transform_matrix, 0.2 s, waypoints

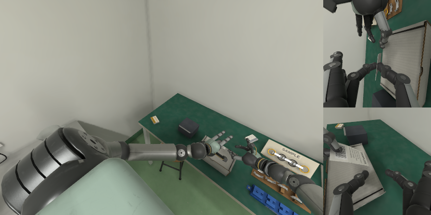R 700 -17 958, 39 75 -54, 91 -39 12, 38, tips 0 -29 145, 23 103 129, 0 27 147, -23 103 129. L 631 56 998, 80 -30 -51, -54 1 -84, 0, tips 0 7 144, 23 -85 142, 0 -6 146, -23 -85 142. Base. Camera 118 55 1655, 55 49 -67, 67 -75 0
right matrix: 0.121 0.914 0.388 0.700 0.534 -0.390 0.750 -0.017 0.837 0.116 -0.535 0.958; gripper: 0.038; thumb: 0.000 -0.029 0.145; index: 0.023 0.103 0.129; middle: 0.000 0.027 0.147; ring: -0.023 0.103 0.129
left matrix: -0.260 -0.537 0.803 0.631 -0.953 0.010 -0.302 0.056 0.154 -0.844 -0.514 0.998; gripper: 0.000; thumb: 0.000 0.007 0.144; index: 0.023 -0.085 0.142; middle: 0.000 -0.006 0.146; ring: -0.023 -0.085 0.142
base: 0.000 0.000 0.000

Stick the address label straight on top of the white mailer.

right matrix: 0.121 0.914 0.388 0.699 0.535 -0.390 0.750 -0.017 0.836 0.117 -0.536 0.958
left matrix: -0.258 -0.536 0.804 0.630 -0.954 0.009 -0.300 0.057 0.154 -0.844 -0.514 0.998; thumb: 0.000 -0.001 0.140; index: 0.023 -0.085 0.143; middle: 0.000 0.007 0.140; ring: -0.023 -0.089 0.139
